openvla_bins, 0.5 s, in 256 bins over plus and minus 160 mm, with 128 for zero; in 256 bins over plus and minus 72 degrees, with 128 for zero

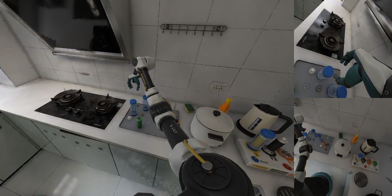R -95 -75 766, -2 81 58, -85 -32 42, 43, tips 15 17 124, 24 76 125, 6 76 125, -10 40 66, -21 39 60. Base. Head -45 34. Camera 1465, 2 -81 -58

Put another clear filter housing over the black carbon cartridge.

116 177 167 128 127 127 168 128 120 128 128 135 127 128 135 128 128 128 128 128 128 128 128 128 128 128 128
